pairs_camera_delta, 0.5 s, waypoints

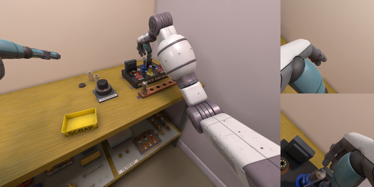R 35 -249 748, 12 56 82, -56 -64 52, 38, tips 20 28 153, 34 86 154, 9 87 154. L -331 -125 354, 17 -30 94, 98 16 -13, 119, tips 21 13 152, 30 -130 154, 6 -130 154. Base. Head -14 38. Camera 416, 0 -79 -61

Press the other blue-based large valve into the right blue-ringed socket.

R: position x=+184 y=+64 z=-50 rotation rx=+2.0 ry=+3.0 rz=+3.8 grip=+3 thumb thumb_x=+1 thumb_y=-1 thumb_z=+1 index index_x=+0 index_y=+2 index_z=+1 middle middle_x=+0 middle_y=+2 middle_z=+0 | L: position x=+0 y=+0 z=+0 | base forward=+0 left=+0 turn_left=+0.0
